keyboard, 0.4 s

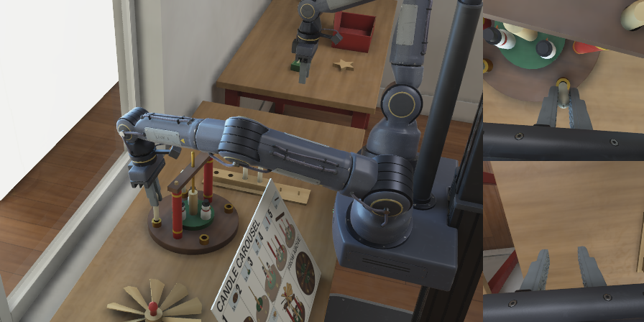R 231 861 1700, 0 100 0, -29 0 -96, 36. L -180 1004 1248, 19 98 -6, -28 0 -96, 13. Base. Camera 1873, 2 57 82, 100 -4 0

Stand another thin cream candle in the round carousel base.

L> f8 x4
